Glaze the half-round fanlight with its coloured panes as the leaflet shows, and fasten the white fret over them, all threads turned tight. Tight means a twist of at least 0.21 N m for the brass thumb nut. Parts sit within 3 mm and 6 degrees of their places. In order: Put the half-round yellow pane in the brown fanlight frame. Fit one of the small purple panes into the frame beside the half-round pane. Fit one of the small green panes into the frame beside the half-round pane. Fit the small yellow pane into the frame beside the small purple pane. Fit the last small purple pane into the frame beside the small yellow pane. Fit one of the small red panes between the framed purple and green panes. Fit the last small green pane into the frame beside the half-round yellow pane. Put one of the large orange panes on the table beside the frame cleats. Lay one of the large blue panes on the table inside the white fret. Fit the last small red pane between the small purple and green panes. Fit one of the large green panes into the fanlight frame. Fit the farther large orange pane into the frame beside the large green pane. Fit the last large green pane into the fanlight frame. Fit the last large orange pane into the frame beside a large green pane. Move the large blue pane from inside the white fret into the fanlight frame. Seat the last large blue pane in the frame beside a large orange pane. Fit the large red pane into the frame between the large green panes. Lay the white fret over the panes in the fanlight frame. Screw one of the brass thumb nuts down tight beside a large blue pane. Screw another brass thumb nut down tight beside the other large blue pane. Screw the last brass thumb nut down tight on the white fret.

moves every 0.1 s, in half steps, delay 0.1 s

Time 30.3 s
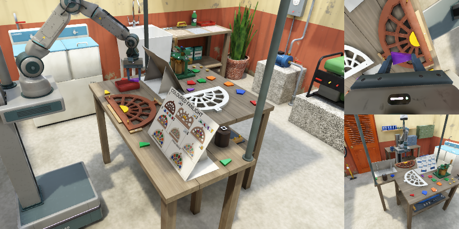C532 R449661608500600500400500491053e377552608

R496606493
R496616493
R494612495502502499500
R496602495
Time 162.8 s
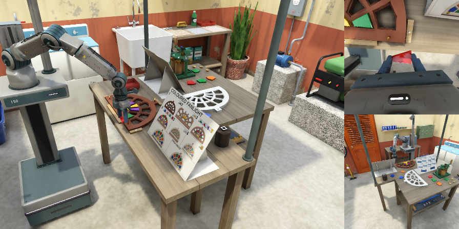C532 R439691552500600500564500423053e367580556

B487500500
B493500501
hold
hold
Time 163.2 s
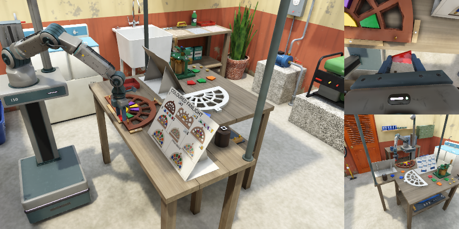C532 R437691555500600500564500423053e366580559

hold
hold
hold
hold
R504500520500496500500
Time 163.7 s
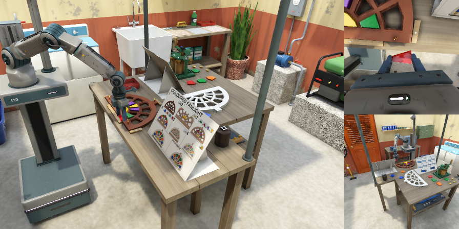C532 R437691555500600500564500423053e366580559

R509502543500490500500
R515504569500480500500
R520506584500472500500
R523506595500464500500
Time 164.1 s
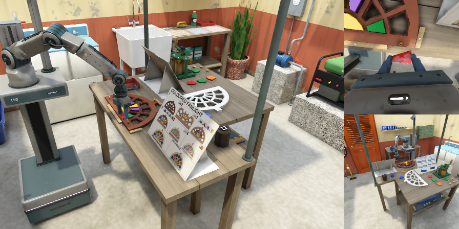C532 R439691563500600500569500428053e367580563

R523508602500460500500
R522512600500462500500
R521516590500466500500
R517524576500472500500
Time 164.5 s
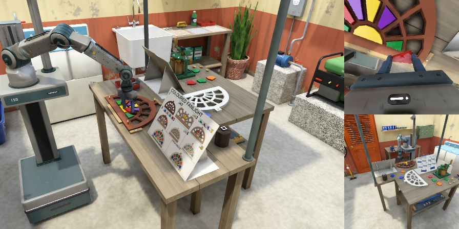C532 R444693585500600500587500451053e373584574

R512532561500478500500
R510536539500486500500
R505536522
R502524508
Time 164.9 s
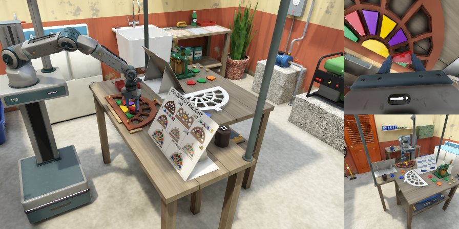C532 R446700596500600500593500463053e377591579

hold
hold
R498500501
hold
R500500500500498500500
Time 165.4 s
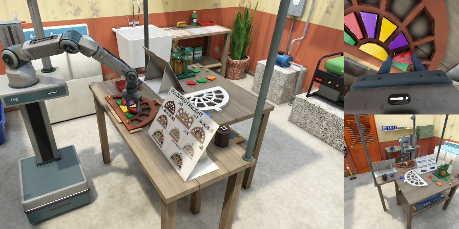C532 R447702597500600500593500463053e377591579

R500500500
R498506501
R498510499
R498512499
